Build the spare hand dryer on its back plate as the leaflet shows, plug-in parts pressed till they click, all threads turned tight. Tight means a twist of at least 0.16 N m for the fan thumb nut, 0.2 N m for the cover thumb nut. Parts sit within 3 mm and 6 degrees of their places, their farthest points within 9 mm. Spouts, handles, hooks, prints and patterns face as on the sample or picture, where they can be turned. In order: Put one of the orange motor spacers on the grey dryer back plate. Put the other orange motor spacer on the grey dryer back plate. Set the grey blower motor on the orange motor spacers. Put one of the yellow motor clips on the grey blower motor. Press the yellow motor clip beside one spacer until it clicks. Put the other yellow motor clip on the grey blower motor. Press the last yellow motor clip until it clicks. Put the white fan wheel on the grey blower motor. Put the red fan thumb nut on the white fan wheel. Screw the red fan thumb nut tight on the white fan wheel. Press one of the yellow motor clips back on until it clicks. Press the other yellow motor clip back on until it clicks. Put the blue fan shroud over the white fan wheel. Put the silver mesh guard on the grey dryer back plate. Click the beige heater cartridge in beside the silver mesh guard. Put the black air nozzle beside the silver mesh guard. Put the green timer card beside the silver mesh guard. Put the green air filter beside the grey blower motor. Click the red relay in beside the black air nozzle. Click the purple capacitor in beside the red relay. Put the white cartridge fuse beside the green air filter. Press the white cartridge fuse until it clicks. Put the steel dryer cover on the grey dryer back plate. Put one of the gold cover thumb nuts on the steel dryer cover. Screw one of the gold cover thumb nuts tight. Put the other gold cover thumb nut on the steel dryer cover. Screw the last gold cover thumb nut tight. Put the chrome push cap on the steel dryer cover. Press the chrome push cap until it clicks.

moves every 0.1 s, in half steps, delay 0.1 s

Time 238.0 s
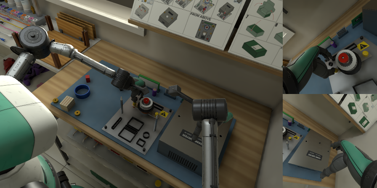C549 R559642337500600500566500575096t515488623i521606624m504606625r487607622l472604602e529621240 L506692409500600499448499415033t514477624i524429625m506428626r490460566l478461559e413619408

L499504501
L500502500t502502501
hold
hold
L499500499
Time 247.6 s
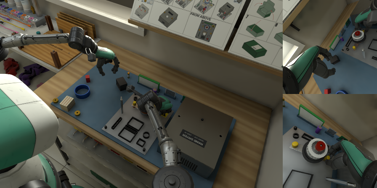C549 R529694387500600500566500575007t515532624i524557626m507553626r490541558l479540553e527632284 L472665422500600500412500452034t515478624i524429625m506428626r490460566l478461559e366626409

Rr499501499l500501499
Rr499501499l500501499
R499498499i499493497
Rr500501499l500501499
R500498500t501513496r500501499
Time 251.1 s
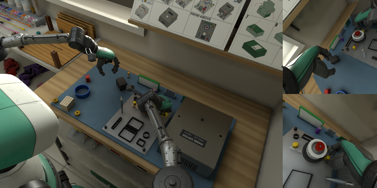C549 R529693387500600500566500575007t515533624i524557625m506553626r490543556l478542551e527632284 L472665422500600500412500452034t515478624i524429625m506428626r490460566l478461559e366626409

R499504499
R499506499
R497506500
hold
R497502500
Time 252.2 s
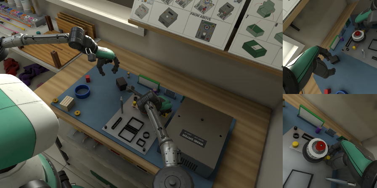C549 R529694387500600500566500575009t515532625i524558626m506554626r490543556l478542551e527633284 L472665422500600500412500452034t515478624i524429625m506428626r490460566l478461559e366626409

Rt500498500i500502500m500502500
Rt500497500i500503500m500503500
Rt500494500i500507500m500512499r500499504l500499503
Rt500497500i500506500m500513499r500499503
Rt500499500m500510499r500498507l501498506
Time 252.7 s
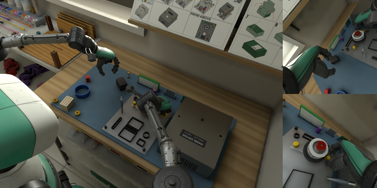C549 R529694387500600500566500575023t515527625i524565625m506565625r490542558l478541553e527633284 L472665422500600500412500452034t515478624i524429625m506428626r490460566l478461559e366626409

R501500499m500502500r500499504
Rm500498500l500500503
Rr500500502l500500502
Rr500500502l500500502
Rr500500502
Rr500500502
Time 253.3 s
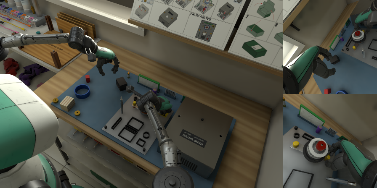C549 R529695386500600500566500575024t515527625i524566625m506566625r490541565l478539559e527633284 L472665422500600500412500452034t515478624i524429625m506428626r490460566l478461559e366626409

Rl501500501
R500496500t500498500i500503500m500502500
R500478500t500495500i500505500m500505500r500499501
R501460501499500499500
R508468509
R515488516e493492515
R521500522
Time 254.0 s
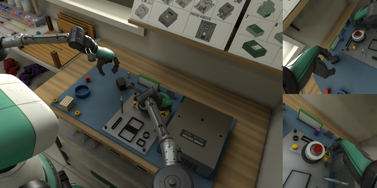C549 R530689388501600500566500575033t515523625i524571626m506571625r490540566l479539560e526631286 L472664422500600500412500452034t515478624i524429625m506428626r490460566l478461559e366626409

R521500522
R512502513
R503504503
R500506500
R500508500
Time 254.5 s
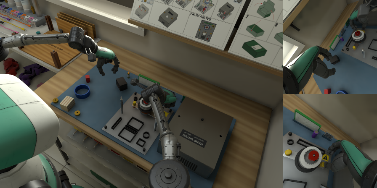C549 R533690391500600500566500575033t515523625i524571626m506571625r490540566l479539560e525632288 L472665422500600500412500452034t515478624i524429625m506428626r490460566l478461559e366626409

R500510500
R500508500
R500508500
hold
hold
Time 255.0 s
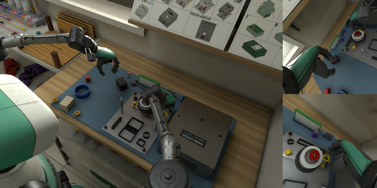C549 R533691391500600500566500575034t514522624i524571626m506571625r490540566l479539560e525632288 L472664422500600500412500452034t515478624i524429625m506428626r490460566l478461559e366626409

R501516499t501500500
R500524497
R500532497
R501536499
R503536500
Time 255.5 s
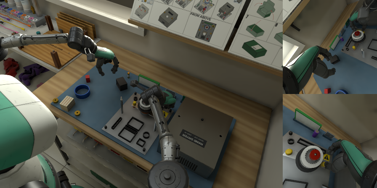C549 R533691391500600500566500575033t514522624i524571626m506571625r490540566l479539560e525633288 L472664421500600500412500452034t515478624i524429625m506428626r490460566l478461559e366626409

Rt502500501
R503528500
R501522499t503500501
R503514500
R503508500
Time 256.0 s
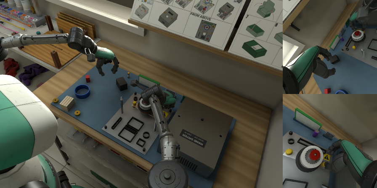C549 R533691391500600499566501575034t515522624i524571626m506571625r490540566l479539560e525633288 L472665422500600500412500452034t515478624i524429625m506428626r490460566l478461559e366627409

R501506499
hold
hold
hold
R500502500
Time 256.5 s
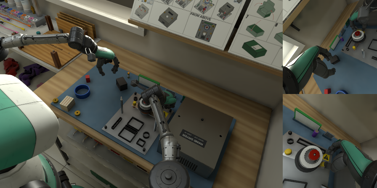C549 R533691391500600499566500575033t515523624i524571626m506571625r490540566l479539560e525633288 L472664422500600500412500452034t515478624i524429625m506428626r490460566l478461559e366626409

R500494500
R499488501
R500484500t500499500e497486500
Rt499500500
hold
Rt499500500
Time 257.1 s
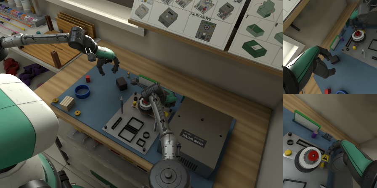C549 R533689391501600500566500575034t516522625i524571626m506571625r490540566l479539560e525631288 L472664422500600500412500452034t515478624i524429625m506428626r490460566l478461559e366626409

hold
R500498500
hold
hold
R500498500
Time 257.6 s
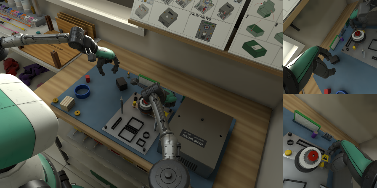C549 R533689391501600500566500575034t516522625i524571626m506571625r490540566l479539560e525631288 L472664422500600500412500452034t515478624i524429625m506428626r490460566l478461559e366626409

hold
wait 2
R500500500500500503500t499501500i499499500m500499500
R499500499t500506499i499497500m500498500r500500499l500500499
R492502488t500503500i500497500r500501500l500499500
R482502481t500503500m500499500
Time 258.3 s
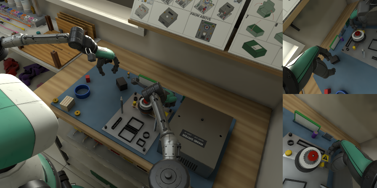C549 R533689390499600500566501575028t515526624i523569626m506570625r490540566l479539559e525631287 L472665422500600500412500452034t515478624i524429625m506428626r490460566l478461559e366626409

R479502478t500506499i500497499m500497499r500500499l500500499
R479502478t500501500i500499500m500499500r499500500l500501500
R488504484t500505499i499497500m500497500r500500499l500501499
R494506494t500497501i500501501m500499501r500500501l500500501
R500512500i500501500
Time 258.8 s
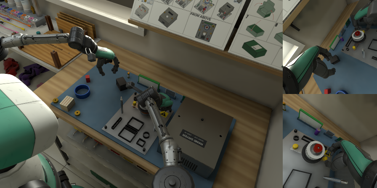C549 R529690386499600500566501575022t515529624i523566626m506567625r490540565l478539559e527631284 L472665422500600500412500452034t515478624i524429625m506428626r490460566l478461559e366626409

R500516500
R500520500t500499500
R500518500
R500512500
hold
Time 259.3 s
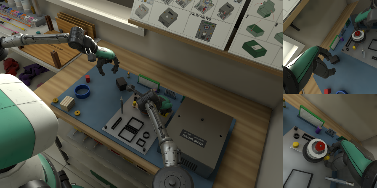C549 R529694386499600500566501575026t515526625i524567625m506567626r490540566l478539560e527633284 L472665422500600500412500452034t515478624i524429625m506428626r490460566l478461559e366626409

hold
Rt500503500i500497500m500497500
Rt500506500i500495500m500495500
Rm500494500
Rt500505500i500495500m500494500
Rt500505500i500495500m500494500
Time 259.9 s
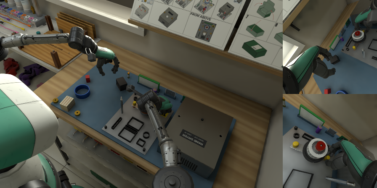C549 R529694386499600500566501575014t515532625i524562625m506561626r490540566l478539560e527633284 L472665422500600500412500452034t515478624i524429625m506428626r490460566l478461559e366626409

Rt500505500i500495500m500494500
Rt499500500i500495500m500494500
Rt500503499i500499500m500498499
Rt500508498i499497499m500497498r500500499l501500499
Rt501514496i499496498m500496497r500500497l501500497
Rt501515495i499494498m500494497
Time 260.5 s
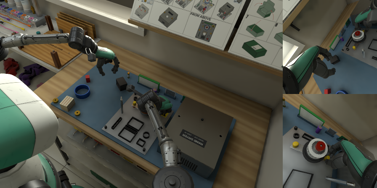C549 R529694386499600500566501575009t515534625i524559626m506557626r490540566l479539559e527633284 L472665422500600500412500452034t515478624i524429625m506428626r490460566l478461559e366626409

Rr500500497
Rt501514496i499493498m499493497r500500497l501500497
hold
Rr500500497
Rt502514495r500500497l500500498
hold
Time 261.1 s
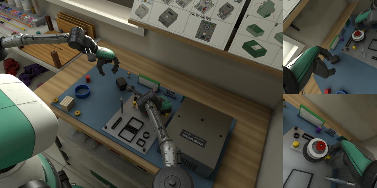C549 R529694386499600500566501575007t515535625i524558626m506556625r490540560l479539555e527633284 L472665422500600500412500452034t515478624i524429625m506428626r490460566l478461559e366626409

hold
R501500501i498493497r500501498l500501498
hold
hold
R500500500m500496498r499501499l500501499
hold
hold
R500496500r500502499l500501500
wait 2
R500498500t501511497i499494499m500496499
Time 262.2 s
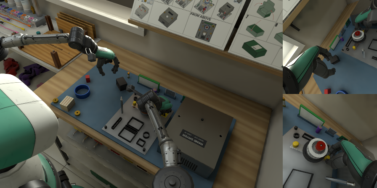C549 R529694386499600500566501575008t515534625i524559626m506556625r490543556l478542551e527633284 L472664422500600500412500452034t515478624i524429625m506428626r490460566l478461559e366626409

R500500500t500504499i500498499m500499499
Rt500499500i500501500m500501500r500499500
Rt500499500
Rt500498500i500502500m500502500
Rt500498500i500503500m500503500
R499500501t500495500i500506500m500508500r500500501l500499501
Rm500508500r500499502l500500503
R500500500r500499506l500499504
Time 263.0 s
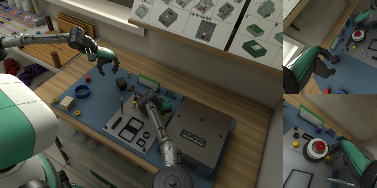C549 R529694387499600500566501575018t515530625i524564625m506562625r490542557l478541552e527633285 L472665422500600500412500452034t515478624i524429625m506428626r490460566l478461559e366626409

Rr500499504l501497504
R500496500r500499503l501498505
R499488499r500500502
R499472499r500500502e499482499
R500450500r500500502l500500502e497472497
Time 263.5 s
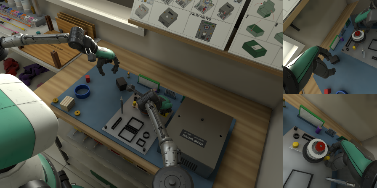C549 R529693387499600500566501575023t515527625i524566625m506566625r490541562l479539558e527632284 L472665422500600500412500452034t515478624i524429625m506428626r490460566l478461559e366626409

R500430500r500500502e496468496
R500414500r500500502e494464494
R501410499r500500502e493464496
R499418499e492466500
R500430500
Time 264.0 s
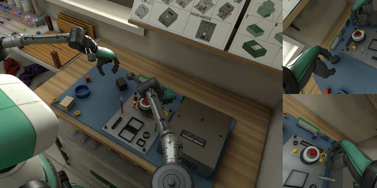C549 R529673386499600500566501575023t515527625i524566625m506566625r490540565l478539560e525623283 L472664422500600500412500452034t515478624i524429625m506428626r490460566l478461559e366626409

R500454500
R500472500
R499490499
hold
R500498500
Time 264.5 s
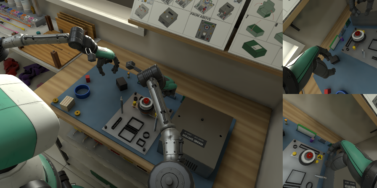C549 R529665386499600500566501575023t515527625i524566625m506566625r490540566l478539560e524620283 L472665422500600500412500452034t515478624i524429625m506428626r490460566l478461559e366627409

hold
B500500502
B498499511
B496497524
B494496539
B493495552
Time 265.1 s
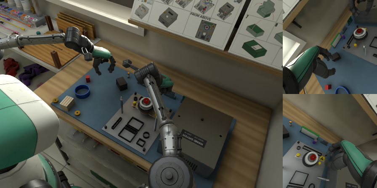C549 R522665392499600500561501579023t515527625i524566625m506566625r490540566l478539560e524620289 L463665424500600500416500446034t515478624i524429625m506428626r490460566l478461559e358627404

B491493563
B490492570
B489492575
B490492576
B490491575
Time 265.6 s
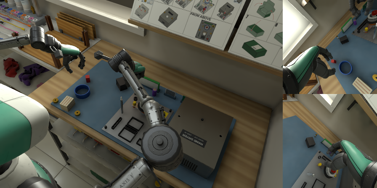C549 R491664410499600499539501592023t515527625i524566625m506566625r490540566l478539560e519620310 L426665426500600500432500427034t515478624i524429625m506428626r490460566l478461559e330627381

R500500500 B490492570
B491493563
B493495552
B494496540
B496498525
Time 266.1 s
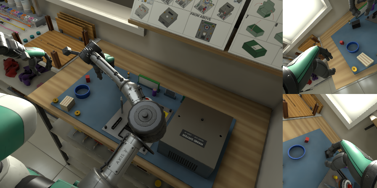C549 R463664418500600499519501598023t515527625i524566625m506566625r490540566l478539560e511620327 L396664420500600500449500414034t515478624i524429625m506428626r490460566l478461559e311627356

B498499511
hold
hold
hold
hold
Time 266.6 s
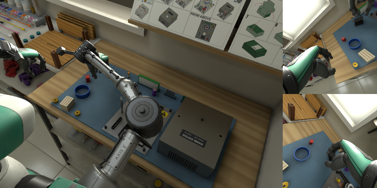C549 R460665419500600499517501599023t515527625i524566625m506566625r490540566l478539560e510620328 L393665420500600500450500413034t515478624i524429625m506428626r490460566l478461559e310627353

hold
R492508500500494500500t500495500i500505500m501505500
R482522504500488500500t500490500i500511500m501511500
R466542508500478500500t500485500i500515500m500516500
R450558511500470500500t500482500i500517500m500518500
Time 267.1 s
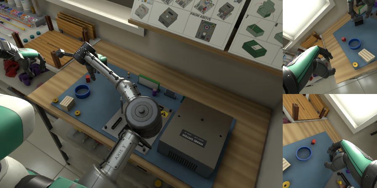C549 R456669420500600499508501600042t515519625i524576626m507576625r490540566l478539560e509623330 L393665420500600500450500413034t515478624i524429625m506428626r490460566l478461559e310627353

R442568511501464499500t500481500i500518500m500518500
R439570511503462500500t500482500i500517500m500517500
R439570511501462501500e477540522
R445564511501466501500e473534520
R457550507500474500500
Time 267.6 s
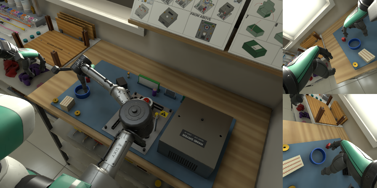C549 R441687423500600500476500597087t515496625i524597626m506598625r490540566l478539560e503633336 L393665420500600500450500413034t515478624i524429625m506428626r490460566l478461559e310627353

R474530505500482500500i500501500
R487516501
R497504500501498501500
hold
hold
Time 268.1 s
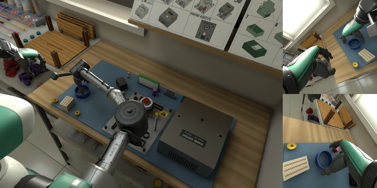C549 R438691424500600500468500595088t515495625i524599626m506598625r490540566l478539560e501636337 L393665420500600500450500413034t515478624i524429625m506428626r490460566l478461559e310626353

R500498500
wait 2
R500504497
R502512496
R502520496
R501522499
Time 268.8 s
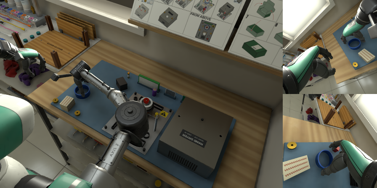C549 R438694423500600500468500595088t515495625i524599626m506598625r490540566l478539560e502637337 L393665420500600500450500413034t515478624i524429625m506428626r490460566l478461559e310626353

R501520499
R500516500
hold
hold
hold
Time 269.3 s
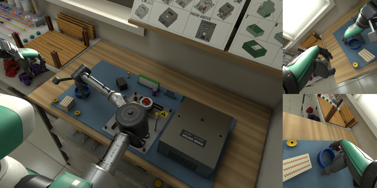C549 R438697423500600500468500595088t515495625i524598626m506598625r490540566l478539560e502639337 L393665420500600500450500413034t515478624i524429625m506428626r490460566l478461559e310626353

Rt500503500i500496500m500495500
hold
Ri500496500m500495500
Rt500502500i500496500m500495500
Rt500502500i500496500m500495500
Rt500502500i500496500m500495500
Rt500502500i500496500m500495500
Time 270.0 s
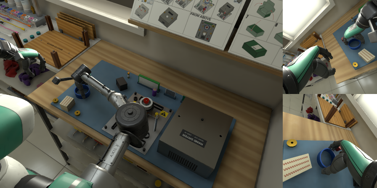C549 R438697423500600500468500595076t515500625i524591626m506590625r490540566l478539560e502639337 L393665420500600500450500413034t515478624i524429625m506428626r490460566l478461559e310626353

Ri500496500m500495500
Rt500502500i500496500m500495500
Rt500497500i500496500m500500499
Ri500496500m500501500
Ri500496500
Rt500504500i499500500m500498500
